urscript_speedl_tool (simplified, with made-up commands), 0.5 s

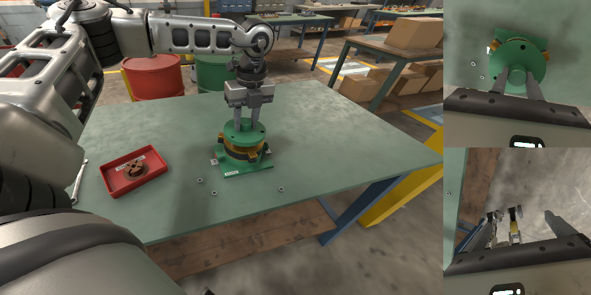R 347 205 46, 0 100 0, 83 0 -56, 110. L 66 290 403, 0 100 0, 97 0 25, 36. Base. Head 34 43. Camera 1272, 0 68 73, 100 0 0

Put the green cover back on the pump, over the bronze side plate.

right: speedl(in_tool([0.000, 0.000, 0.000, 0.00, 0.00, 0.00]), a=5)
right: rq_move(0)
left: speedl(in_tool([-0.001, 0.000, 0.025, 0.00, 0.00, 0.00]), a=5)
left: rq_move(196)
set_base([0.000, 0.000, 0.000])
set_head([0.00, 0.00])
